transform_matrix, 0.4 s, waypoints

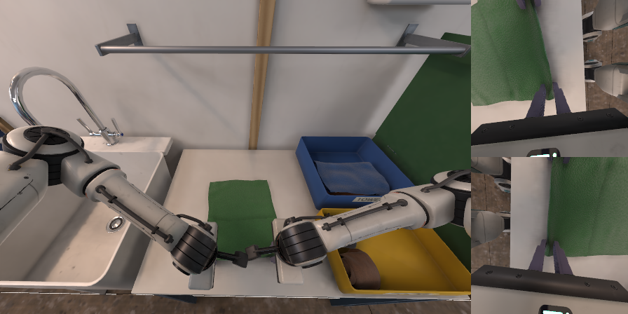R 283 -120 801, 17 -1 -99, 99 -2 17, 20. L 276 70 800, 17 0 -99, -98 2 -17, 20. Base. Head 0 45. Camera 151 0 1359, 71 0 -71, 0 -100 0
right matrix: 0.017 0.986 0.166 0.283 1.000 -0.016 -0.009 -0.120 -0.006 0.166 -0.986 0.801; gripper: 0.020
left matrix: -0.025 -0.985 0.171 0.276 -1.000 0.025 -0.005 0.070 0.001 -0.171 -0.985 0.800; gripper: 0.020
base: 0.000 0.000 0.000
head: 0.000 0.787

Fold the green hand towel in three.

right matrix: 0.018 0.986 0.167 0.286 1.000 -0.017 -0.009 -0.120 -0.006 0.167 -0.986 0.801; gripper: 0.012
left matrix: -0.025 -0.985 0.171 0.280 -1.000 0.024 -0.006 0.070 0.002 -0.171 -0.985 0.800; gripper: 0.012
head: 0.002 0.787
